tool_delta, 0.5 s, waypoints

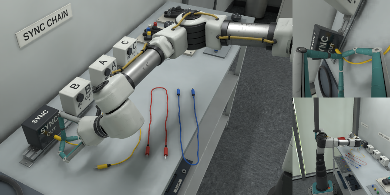R -264 682 612, -73 61 30, 50 78 -38, 0, tips 0 -3 164, 8 3 167, -7 3 167. Base. Camera 714, 0 64 77, 100 0 0

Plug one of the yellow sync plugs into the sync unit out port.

R500487516500500500499t500501499i491496495m508497496 B500500500
